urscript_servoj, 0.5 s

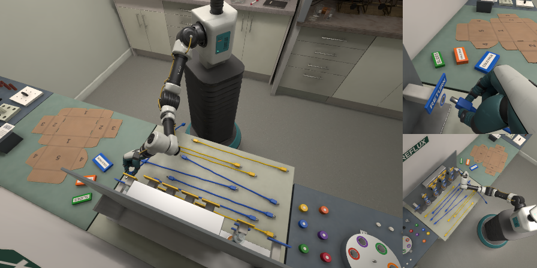R joints 36 40 62 -17 -97 131, 440 -701 929, 33 -47 -82, -81 -58 1, 3, tips 18 35 124, 16 61 125, 7 45 62, -10 43 56, -22 42 51. Torso joints 313. Base. Camera 885 -552 1679, -52 25 -82, 48 88 -4
servoj([0.6369, 0.6914, 1.0860, -0.3009, -1.6871, 2.2806])
rq_move(246)
set_thumb([0.018, 0.035, 0.124])
set_index([0.016, 0.061, 0.125])
set_middle([0.007, 0.045, 0.062])
set_ring([-0.010, 0.043, 0.056])
set_little([-0.022, 0.042, 0.051])
set_torso([0.313])
set_base([0.000, 0.000, 0.0000])

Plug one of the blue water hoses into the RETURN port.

servoj([0.6542, 0.7037, 1.0585, -0.2614, -1.6499, 2.2398])
rq_move(255)
set_thumb([0.018, 0.045, 0.120])
set_index([0.017, 0.050, 0.121])
set_middle([0.007, 0.045, 0.063])
set_ring([-0.010, 0.043, 0.055])
set_little([-0.021, 0.042, 0.051])
